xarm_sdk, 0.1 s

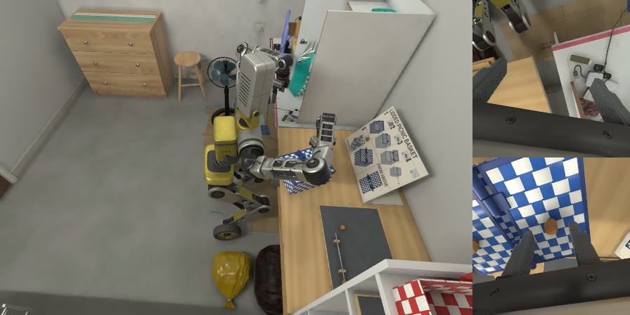R 386 -151 135, 4 -19 -98, 98 20 0, 45. L 248 262 191, -3 2 -100, 58 81 0, 110. Base. Camera -78 -862 1068, 5 62 -79, 100 -7 1
right.set_servo_cartesian([386.1, -151.3, 135.5, -179.9, 11.3, 101.6])
right.set_gripper_position(350)
left.set_servo_cartesian([248.4, 262.4, 191.5, 180.0, -1.9, 144.4])
left.set_gripper_position(850)
base.move(0.0, 0.0, 0.0)

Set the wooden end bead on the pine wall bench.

right.set_servo_cartesian([388.7, -182.9, 169.6, -180.4, 7.7, 90.5])
left.set_servo_cartesian([248.3, 262.4, 191.5, 180.0, -1.9, 144.4])
base.move(-0.1, 0.0, 0.0)
